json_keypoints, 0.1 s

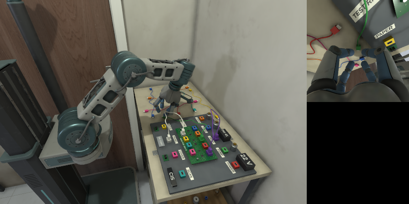R 463 57 54, -27 22 -94, -96 -13 24, 36, tips 0 -27 157, 28 0 157, 0 27 157, -28 0 157. Base. Camera 295 -598 562, 14 82 -56, 98 -20 -5
{"arm": {"points": [494.7, 30.7, 166.4, 489.5, 60.4, 46.9, 436.0, 53.5, 60.5], "thumb": [0.0, -27.5, 157.2], "index": [27.5, 0.0, 157.3], "middle": [0.0, 27.2, 157.0], "ring": [-27.5, 0.0, 157.0]}, "base": [0.0, 0.0, 0.000]}

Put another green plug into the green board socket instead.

{"arm": {"points": [490.6, 29.2, 150.3, 486.8, 59.2, 30.9, 433.0, 54.5, 44.4], "thumb": [0.0, -27.4, 157.3], "index": [27.2, 0.0, 157.8], "middle": [0.0, 27.3, 156.9], "ring": [-27.6, 0.0, 157.0]}}
